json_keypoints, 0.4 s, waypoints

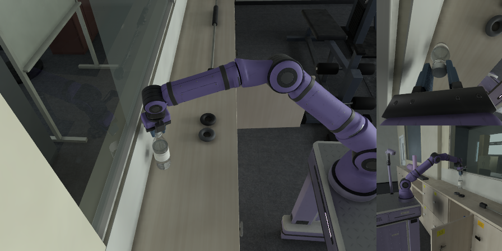R 1018 -86 1209, 12 -17 -98, -85 -52 -1, 31. Camera 780 643 2023, 11 -68 -73, -99 -10 -6
{"arm": {"points": [1004.3, -65.3, 1326.4, 1039.7, -72.6, 1209.2, 996.6, -99.1, 1208.8]}}

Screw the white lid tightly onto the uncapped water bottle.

{"arm": {"points": [1017.1, -83.9, 1323.0, 1026.7, -80.8, 1203.0, 1009.7, -91.2, 1203.0]}}
